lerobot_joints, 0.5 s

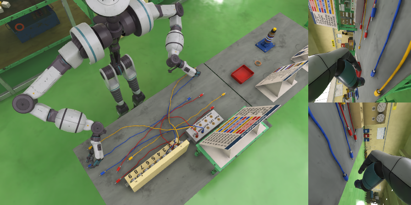R joints 11 75 -43 121 -11 -81 50, 464 -578 68, 1 -80 -60, 100 -3 6, 13, tips 22 34 153, 23 82 155, 9 54 93. L joints -22 59 -14 134 -27 -86 37, 356 497 70, 3 80 -60, -100 -1 -6, 14, tips 21 -34 153, 23 -82 155, 9 -54 93. Torso joints 562. Base. Camera 1021 -468 1580, -38 30 -88, 62 78 0
{"right_j1.pos": 10.9, "right_j2.pos": 75.2, "right_j3.pos": -42.6, "right_j4.pos": 120.7, "right_j5.pos": -11.0, "right_j6.pos": -80.9, "right_j7.pos": 49.6, "right_grip.pos": 11, "right_thumb_x.pos": 21.8, "right_thumb_y.pos": 34.4, "right_thumb_z.pos": 153.4, "right_index_x.pos": 23.2, "right_index_y.pos": 81.8, "right_index_z.pos": 155.0, "right_middle_x.pos": 8.6, "right_middle_y.pos": 54.2, "right_middle_z.pos": 92.8, "left_j1.pos": -22.0, "left_j2.pos": 59.1, "left_j3.pos": -14.4, "left_j4.pos": 134.3, "left_j5.pos": -27.0, "left_j6.pos": -86.0, "left_j7.pos": 36.7, "left_grip.pos": 11, "left_thumb_x.pos": 21.3, "left_thumb_y.pos": -33.9, "left_thumb_z.pos": 153.4, "left_index_x.pos": 23.1, "left_index_y.pos": -82.0, "left_index_z.pos": 154.9, "left_middle_x.pos": 8.9, "left_middle_y.pos": -53.9, "left_middle_z.pos": 92.7, "t1.pos": 561.7, "forward.pos": 0.0, "left.pos": 0.0, "turn_left.pos": 0.0}

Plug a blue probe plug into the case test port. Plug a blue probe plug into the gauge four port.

{"right_j1.pos": 9.5, "right_j2.pos": 71.7, "right_j3.pos": -43.9, "right_j4.pos": 116.5, "right_j5.pos": -15.1, "right_j6.pos": -79.1, "right_j7.pos": 51.1, "right_grip.pos": 7, "right_thumb_x.pos": 21.6, "right_thumb_y.pos": 36.7, "right_thumb_z.pos": 153.4, "right_index_x.pos": 23.2, "right_index_y.pos": 79.5, "right_index_z.pos": 155.0, "right_middle_x.pos": 8.6, "right_middle_y.pos": 54.2, "right_middle_z.pos": 93.8, "left_j1.pos": -21.2, "left_j2.pos": 56.1, "left_j3.pos": -17.4, "left_j4.pos": 129.1, "left_j5.pos": -31.1, "left_j6.pos": -81.8, "left_j7.pos": 38.4, "left_grip.pos": 1, "left_thumb_x.pos": 22.3, "left_thumb_y.pos": -45.5, "left_thumb_z.pos": 150.4, "left_index_x.pos": 24.1, "left_index_y.pos": -70.7, "left_index_z.pos": 151.9, "left_middle_x.pos": 8.9, "left_middle_y.pos": -53.8, "left_middle_z.pos": 89.7, "t1.pos": 561.6, "forward.pos": 0.1, "left.pos": 0.0, "turn_left.pos": 0.0}
